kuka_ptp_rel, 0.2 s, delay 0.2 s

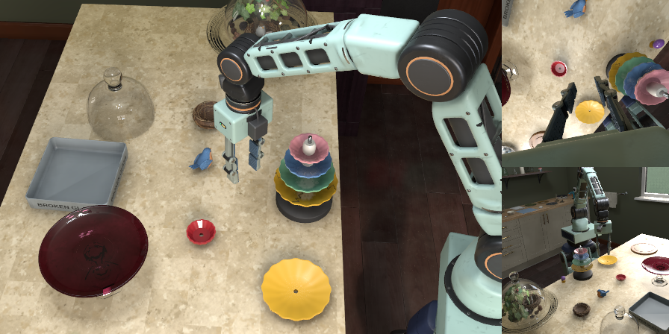R joints 10 26 -10 96 5 58 15, 512 -152 190, 1 0 -100, -59 -81 0, 44. Torso joints 441. Base. Camera 304 623 1143, 16 -62 -77, -97 -24 0

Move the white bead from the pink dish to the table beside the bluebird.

PTP_REL {A1 2.81, A2 -4.32, A3 -1.42, A4 1.92, A5 -0.53, A6 2.40, A7 -4.04}
